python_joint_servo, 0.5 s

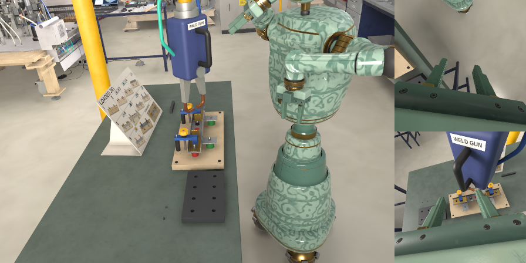R joints 148 -11 -98 76 -133 135 57, 431 45 1380, 66 -40 -63, -52 -86 0, 60. L joints 128 68 -120 135 -111 98 -128, 332 279 1083, 0 -1 -100, -33 94 -1, 52. Torso joints 383. Base. Camera 1085 1131 1693, -35 -79 -50, -89 44 -8
right.servo_j([2.580, -0.188, -1.711, 1.333, -2.329, 2.355, 0.988])
right.gripper.move(0.060)
left.servo_j([2.230, 1.193, -2.100, 2.356, -1.939, 1.713, -2.229])
left.gripper.move(0.052)
torso.move(0.383)
base.move(0.000, 0.000, 0.000)

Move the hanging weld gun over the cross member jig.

finish()
